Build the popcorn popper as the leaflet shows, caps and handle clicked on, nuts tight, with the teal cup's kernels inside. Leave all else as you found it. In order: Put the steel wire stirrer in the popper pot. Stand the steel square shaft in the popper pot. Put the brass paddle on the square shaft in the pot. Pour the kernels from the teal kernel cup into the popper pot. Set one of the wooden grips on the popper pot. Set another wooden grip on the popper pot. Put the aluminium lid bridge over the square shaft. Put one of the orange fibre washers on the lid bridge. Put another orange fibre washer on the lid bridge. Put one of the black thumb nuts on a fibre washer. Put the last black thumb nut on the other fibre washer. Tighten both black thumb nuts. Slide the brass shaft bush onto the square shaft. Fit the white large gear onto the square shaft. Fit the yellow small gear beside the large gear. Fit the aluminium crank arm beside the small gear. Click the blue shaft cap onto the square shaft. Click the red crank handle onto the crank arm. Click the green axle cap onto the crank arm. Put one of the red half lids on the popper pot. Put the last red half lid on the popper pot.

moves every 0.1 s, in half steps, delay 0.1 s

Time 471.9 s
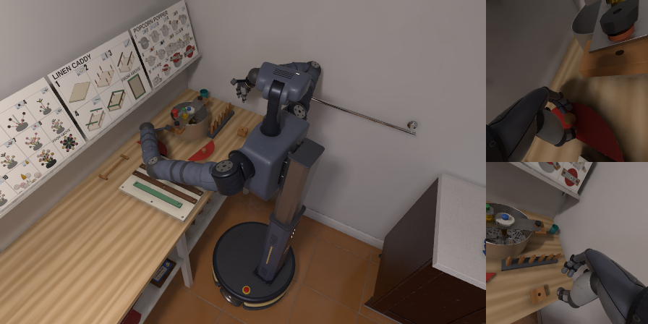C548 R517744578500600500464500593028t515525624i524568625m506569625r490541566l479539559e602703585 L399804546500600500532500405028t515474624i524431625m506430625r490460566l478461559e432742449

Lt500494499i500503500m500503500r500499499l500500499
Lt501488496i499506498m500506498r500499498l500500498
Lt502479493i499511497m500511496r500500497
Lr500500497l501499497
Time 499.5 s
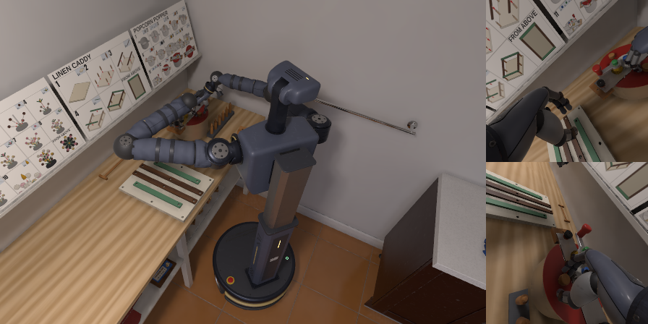C548 R461775580500600501408500462034t515522625i524571625m506571625r490540565l478539559e555723562 L439744517500600500585500447034t515478625i524429625m506428625r490460566l479461559e412703440

Rr500501501
R500492500
R500478500
R506456499t500491500i500509500m500509500e509468508
R514438497t500487500i500513500m500513500
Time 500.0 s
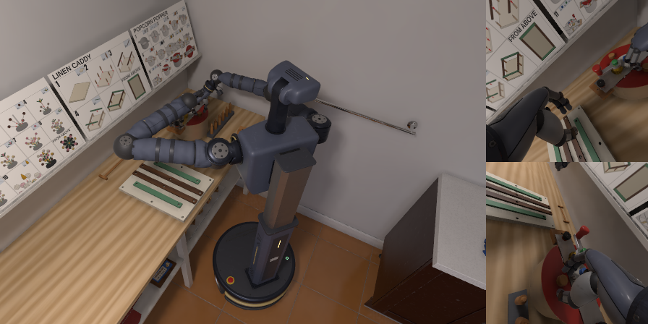C548 R461772580500600501408500462034t515522625i524571625m506572625r490540566l478539559e555722562 L439744517500600500585500447034t515478625i524429625m506428625r490460566l479461559e412703440

R522422495
R531412491
R533410492
R530416493
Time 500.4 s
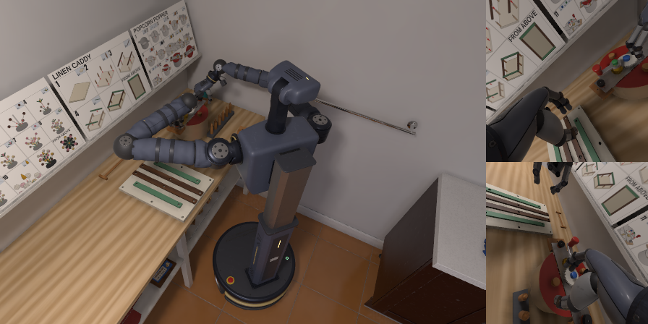C548 R467752579499600502408500462059t515510625i524584625m507584625r490540566l478539559e563710567 L440744517500600500585500447034t515478625i524429625m506428625r490460566l479461559e412703440

R531438491e536464510
R540464489e547476515
R544490490e549488516
R544508490
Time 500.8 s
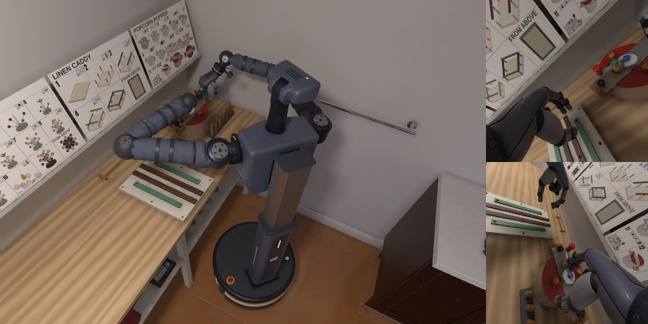C548 R474744576499600502408500462059t515510625i524584625m507584625r490540566l478539559e572705570 L439744517500600500585500447034t515478625i524429625m506428625r490460566l479461559e412703440

R536518492
R521520496
R508516498
hold
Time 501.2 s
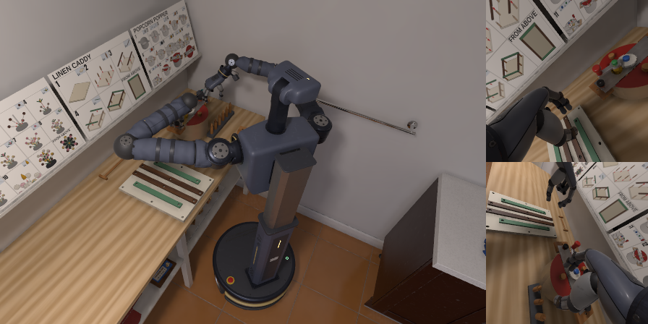C548 R480747575500600502408500462059t515510625i524584625m507584625r490540566l478539559e578707571 L440744517500600500585500447034t515478625i524429625m506428625r490460566l479461559e412703440

hold
hold
hold
hold
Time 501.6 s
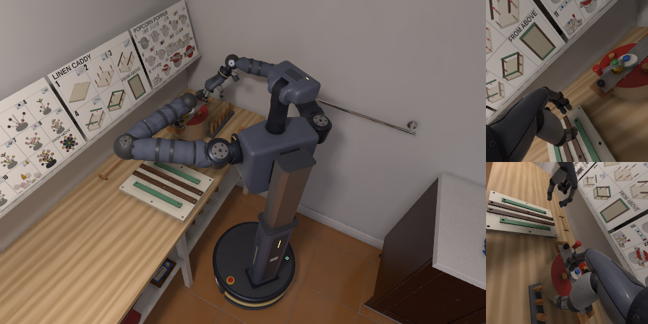C548 R480747575500600501408500462059t515510625i524584625m507584625r490540566l478539559e578707571 L439744517500600500585500447034t515478625i524429625m506428625r490460566l479461559e412703440

hold
hold
hold
hold
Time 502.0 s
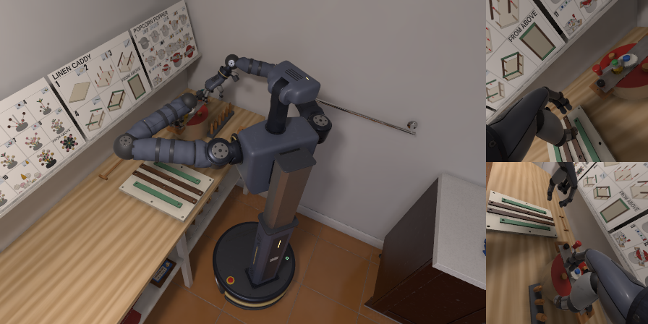C548 R480747575500600501408500462059t515510625i524584625m507584625r490540566l478539559e578707571 L439744517500600500585500447034t515478625i524429625m506428625r490460566l479461559e412703440

done
